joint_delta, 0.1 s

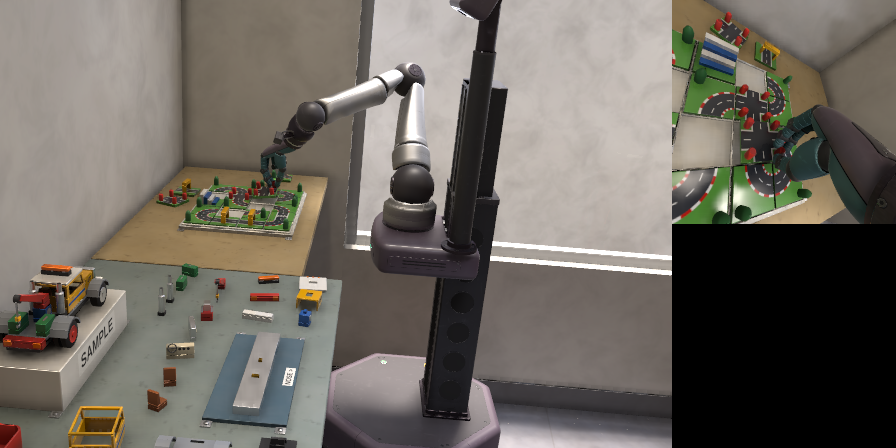R joints 85 46 106 125 -85 72 80, 440 -92 62, -4 -9 -99, 86 -51 1, 5, tips 15 37 124, 24 58 125, 7 58 125, -10 41 60, -22 40 54. Torso joints 492. Base. Camera 197 1762 623, 3 -94 -34, -100 -6 6

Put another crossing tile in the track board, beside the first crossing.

R490502475514480485521495t501504499i500498499m500499498r500500500l500500500 B500500500
